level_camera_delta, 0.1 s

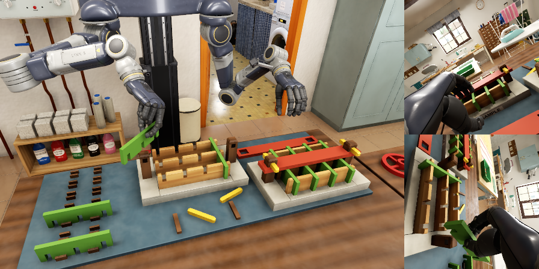R -152 407 629, -19 89 -42, 92 1 -40, 5, tips 15 37 125, 24 57 126, 6 57 126, -10 42 56, -22 42 51. L 281 432 796, -4 88 -47, -25 45 86, 55, tips 15 -12 124, 21 -82 125, 4 -82 125, -12 -82 122, -28 -84 109. Base. Camera 596, 0 55 83, 100 -1 0

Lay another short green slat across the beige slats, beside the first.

R529502512500482500495t502519492i498491497m500491495r500500500l501499501 L500500500500500500501t500500500i500500500m500500500r500500500l500500500 B500500500
